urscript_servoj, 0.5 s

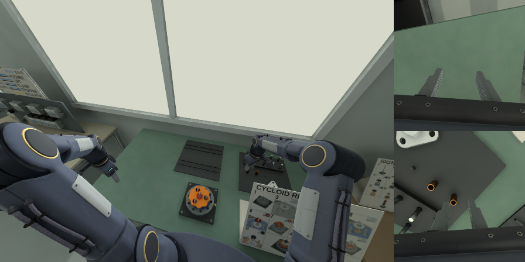R joints -5 54 -1 75 -23 55 -25, 575 -168 83, -1 1 -100, -68 74 1, 32. L joints 23 7 -27 107 -12 51 -58, 278 500 181, 0 0 -100, 26 97 0, 60. Torso joints 589. Base. Camera 55 23 762, 73 19 -65, 25 -97 0
servoj([-0.0803, 0.9340, -0.0203, 1.3142, -0.3984, 0.9608, -0.4342]) # right
rq_move(181) # right
servoj([0.4048, 0.1204, -0.4726, 1.8760, -0.2172, 0.8970, -1.0147]) # left
rq_move(117) # left
set_torso([0.589])
set_base([0.000, 0.000, 0.0000])

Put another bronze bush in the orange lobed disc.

servoj([0.0289, 0.9441, -0.0264, 1.2522, -0.3990, 0.9653, -0.5412]) # right
set_base([0.000, 0.000, 0.0005])
